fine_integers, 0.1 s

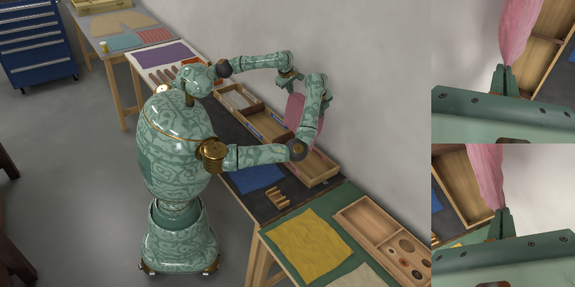R 653 -249 304, 40 0 -91, 91 0 40, 2. L 655 -35 309, 41 1 -91, -91 -1 -41, 3. Base. Camera -321 -974 1155, 37 63 -68, 87 -50 1
65316,-24903,30444,19909,19889,4154,218,65478,-3466,30937,-19929,19792,-4187,277,0,0,0

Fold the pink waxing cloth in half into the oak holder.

65321,-24813,30471,19887,19871,4134,0,65491,-3318,30950,-19934,19783,-4186,544,84,-4470,-4
